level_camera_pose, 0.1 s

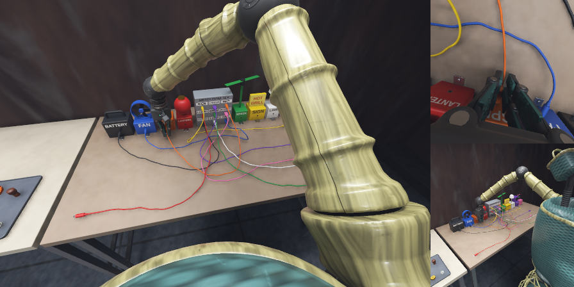R -241 548 650, -1 100 5, -98 0 -20, 11. Base. Head -13 44. Camera 589, 0 70 71, 100 0 0
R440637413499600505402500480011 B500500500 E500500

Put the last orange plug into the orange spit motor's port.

R439637415498600510402500480006
